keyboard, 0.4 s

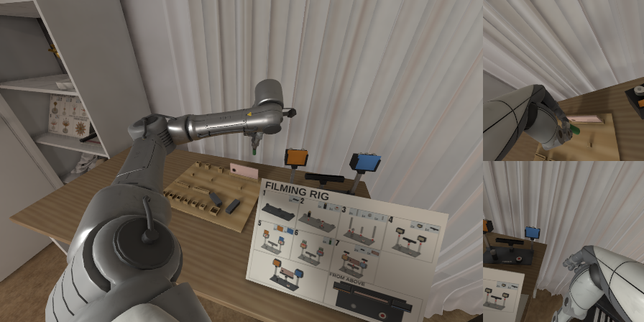R 531 266 206, -26 96 13, 56 4 83, 104, tips 9 -10 133, 25 112 135, 7 113 135, -11 113 131. L 47 337 632, -11 99 -2, 20 1 -98, 2, tips 16 -37 134, 18 -62 136, 7 -49 68, -11 -47 60. Base. Head 46 33. Camera 586, 0 55 84, 100 0 0

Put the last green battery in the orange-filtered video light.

L> d84 r36 w5 q16 x2
